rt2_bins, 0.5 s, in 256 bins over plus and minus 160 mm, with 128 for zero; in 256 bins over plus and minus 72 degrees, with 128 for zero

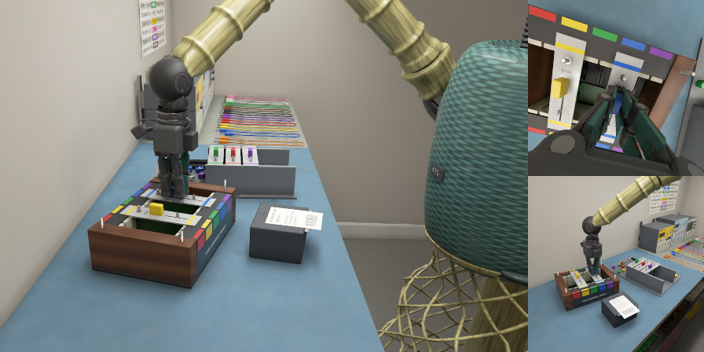R 792 11 116, 0 0 -100, -34 -94 0, 11. Base. Camera 708 902 511, -11 -92 -38, -99 10 4

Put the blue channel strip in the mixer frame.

0 127 128 116 128 128 128 254 128 128 128
